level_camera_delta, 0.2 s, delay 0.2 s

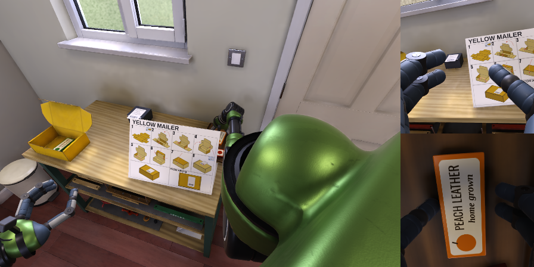R 129 757 811, 11 98 15, 93 -5 -36, 58, tips 0 -38 146, 12 37 147, -12 37 146. L -374 446 264, 17 -2 98, 95 26 -16, 45, tips 0 32 146, 12 -30 147, -12 -30 147. Base. Head -52 42. Camera 782, 0 67 74, 100 0 0

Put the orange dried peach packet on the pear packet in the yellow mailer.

R499500501500500500490t500506500i500495500m500495500 L500500500500500500501t500500500i500500500m500500500 B500500500
